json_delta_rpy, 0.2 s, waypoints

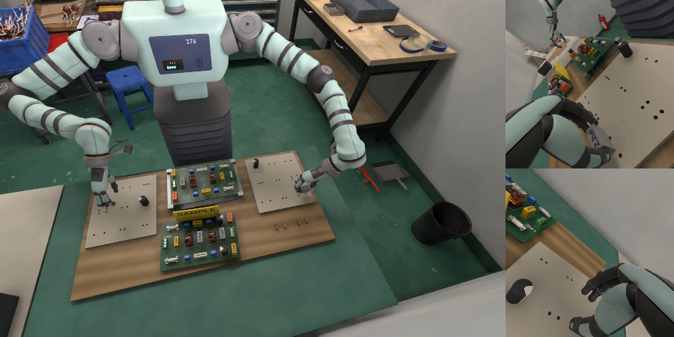R 445 -284 98, 0 0 -100, 97 -25 0, 33, tips 12 17 104, 21 62 106, 5 62 106. L 525 343 73, 0 0 -100, 0 100 0, 31, tips 13 -17 105, 20 -61 105, 5 -61 106. Base. Camera 897 32 757, -57 17 -80, 23 97 5

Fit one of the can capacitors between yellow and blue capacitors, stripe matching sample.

{"right": {"position": {"x": 0.2, "y": 3.1, "z": -0.5}, "thumb": {"thumb_x": 0.1, "thumb_y": 0.3, "thumb_z": 0.0}, "index": {"index_x": 0.0, "index_y": -0.6, "index_z": 0.0}, "middle": {"middle_x": 0.0, "middle_y": -0.6, "middle_z": 0.0}}, "left": {"position": {"x": -1.6, "y": -3.8, "z": 7.3}, "rotation": {"roll": 0.0, "pitch": 0.1, "yaw": 1.0}, "grip": 0.21, "thumb": {"thumb_x": 0.2, "thumb_y": -11.7, "thumb_z": -2.0}, "index": {"index_x": -0.5, "index_y": 5.6, "index_z": -0.9}, "middle": {"middle_x": -0.3, "middle_y": 6.4, "middle_z": -1.6}}, "base": {"forward": 0.0, "left": -0.1, "turn_left": 0.0}}
